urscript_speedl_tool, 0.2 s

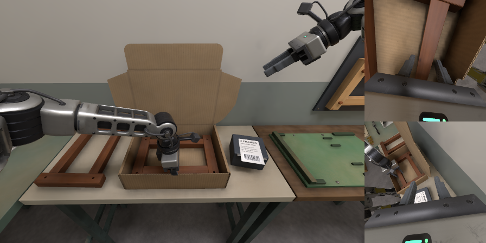R 273 145 464, -66 71 26, 36 0 93, 46. L -23 457 313, 13 99 0, 1 0 -100, 52. Base. Head 0 37. Camera 1350, 0 61 80, 100 0 0

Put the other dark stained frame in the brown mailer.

speedl(in_tool([0.000, 0.000, 0.000, 0.00, 0.00, 0.00]), a=5) # right
rq_move(148) # right
speedl(in_tool([0.018, 0.001, -0.131, 0.00, 0.00, 0.00]), a=5) # left
rq_move(135) # left
set_base([0.000, 0.000, 0.00])
set_head([0.00, 0.00])
